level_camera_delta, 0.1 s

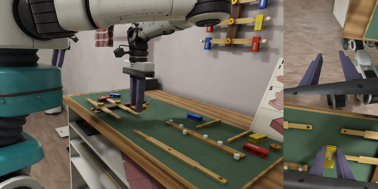R -11 212 682, 0 100 0, -59 0 81, 24. L -478 139 1108, -15 97 -20, 80 0 -59, 45. Base. Camera 279, 1 23 97, 100 -4 0

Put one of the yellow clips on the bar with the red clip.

R500506501500500500493 L500500500 B500500500
